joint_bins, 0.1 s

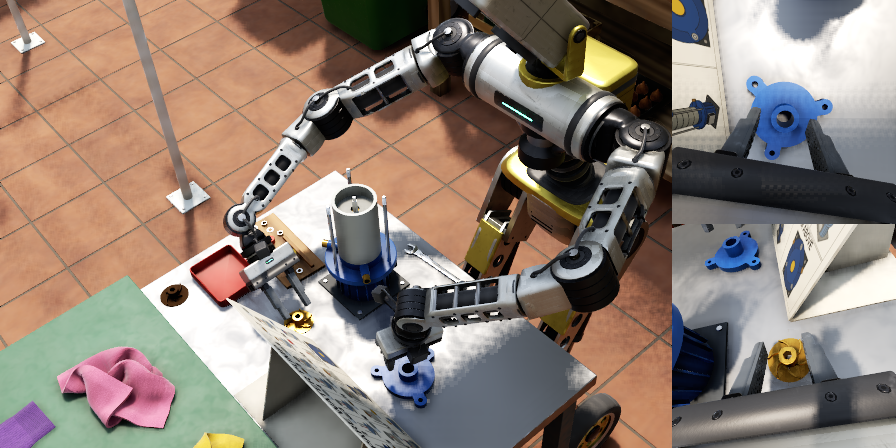R joints 63 32 -79 44 -50 69 -98, 554 -166 49, -1 77 -64, 100 1 0, 41. L joints 91 27 -116 82 -72 56 -58, 480 88 70, -7 -25 -97, -97 26 0, 54. Torso joints 382. Base. Camera 1080 853 1438, -38 -59 -71, -78 62 -10

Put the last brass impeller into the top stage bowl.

126 125 129 122 128 129 124 96 128 128 128 128 128 128 128 125 128 128 128 128
